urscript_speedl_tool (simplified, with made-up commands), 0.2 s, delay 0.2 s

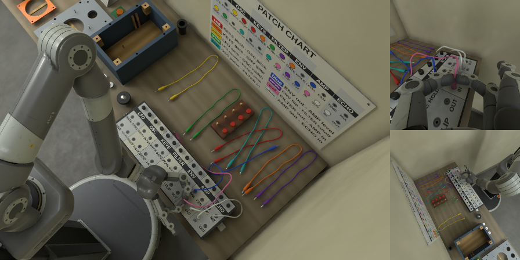R -48 1103 122, 83 36 -43, -46 1 -89, 0, tips 0 -13 156, 30 102 173, 0 9 159, -30 96 175. Base. Camera 1184, -2 95 32, 100 2 0

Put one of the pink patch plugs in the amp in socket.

speedl(in_tool([0.015, 0.000, -0.006, 0.00, -0.02, 0.01]), a=5)
rq_move(255)
set_thumb([0.000, 0.000, 0.000])
set_index([0.000, -0.010, 0.003])
set_middle([0.000, 0.000, 0.000])
set_ring([0.000, 0.000, 0.000])
set_base([0.000, 0.000, 0.00])
